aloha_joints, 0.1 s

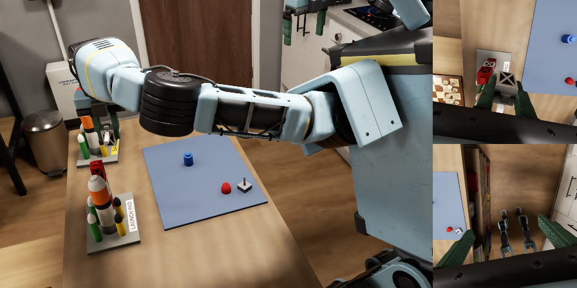R joints 121 8 -67 87 100 -115 84, 432 2 344, 0 0 -100, 0 -100 0, 110. L joints -17 113 31 73 109 -88 -26, 458 607 228, 0 1 -100, -37 -93 -1, 29. Torso joints 455. Base. Camera -395 772 768, 71 -39 -58, -52 -85 -6
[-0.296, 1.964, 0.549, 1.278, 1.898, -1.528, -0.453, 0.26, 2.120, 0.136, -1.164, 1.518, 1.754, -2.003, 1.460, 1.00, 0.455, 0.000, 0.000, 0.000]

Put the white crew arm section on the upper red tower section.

[-0.309, 1.968, 0.540, 1.145, 1.901, -1.554, -0.509, 0.00, 2.120, 0.136, -1.165, 1.517, 1.753, -2.004, 1.460, 1.00, 0.455, 0.000, 0.000, 0.000]
